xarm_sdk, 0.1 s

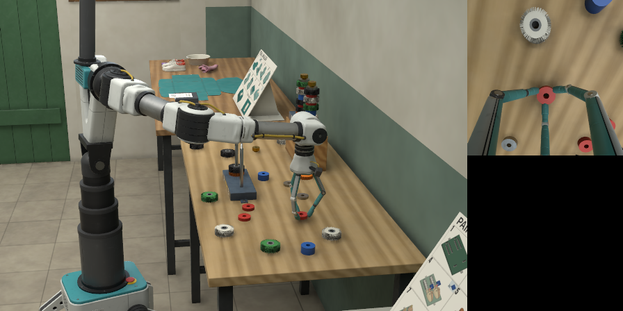R 516 -580 23, 0 0 -100, -88 47 0, 33, tips 0 -21 199, 21 13 199, -20 12 199. Base. Camera -484 -2219 917, 40 85 -34, 91 -42 0
arm.set_servo_cartesian([516.3, -580.1, 22.7, -179.9, -0.1, -118.0])
arm.set_gripper_position(160)
arm.move_thumb(0.0, -20.9, 198.6)
arm.move_index(21.0, 12.6, 199.4)
arm.move_middle(-20.1, 11.6, 198.8)
base.move(0.0, 0.0, 0.0)

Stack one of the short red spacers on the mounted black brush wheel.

arm.set_servo_cartesian([512.9, -552.8, 60.9, -179.9, 0.0, -118.0])
arm.set_gripper_position(87)
arm.move_thumb(0.0, -4.4, 193.5)
arm.move_index(-4.0, -2.4, 189.4)
arm.move_middle(2.7, -1.6, 190.5)
base.move(0.0, 0.1, 0.0)
